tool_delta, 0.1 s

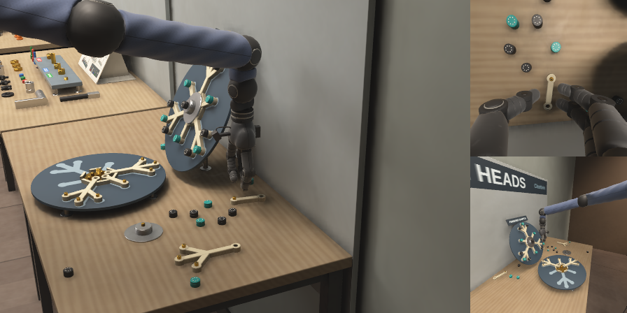R 6 745 1616, -2 100 4, -28 -4 96, 30, tips 0 -27 176, 15 26 178, -15 25 178. Base. Camera 822, -1 39 92, 100 2 0

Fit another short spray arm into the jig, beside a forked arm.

R491504514501499500500t500500500i500500500m500500500 B500500500
